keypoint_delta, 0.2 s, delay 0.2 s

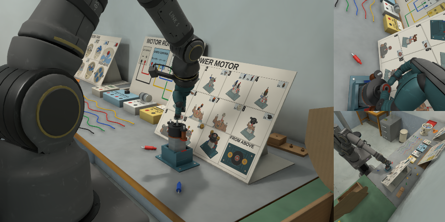R 29 284 819, -8 98 -17, 11 18 98, 7, tips 15 25 91, 15 51 92, 6 37 54. Base. Camera 411, 0 30 95, 100 1 0

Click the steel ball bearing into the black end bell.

R500509500499502507498500493t500504499i501497499m500500500
